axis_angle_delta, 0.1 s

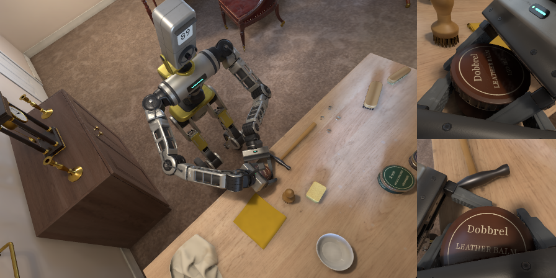R 584 -59 16, 8 70 -71, 100 -10 1, 84. L 579 -87 17, 74 -52 -42, -58 -81 -4, 79. Camera 830 -307 927, -52 17 -84, 63 74 -24

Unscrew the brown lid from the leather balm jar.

right position: -0.8 0.6 -2.2; rotation: 0.10 0.16 0.98 4.7; gripper: 6.0
left position: -0.2 -0.8 0.1; rotation: -0.34 0.29 -0.90 4.8; gripper: 6.0
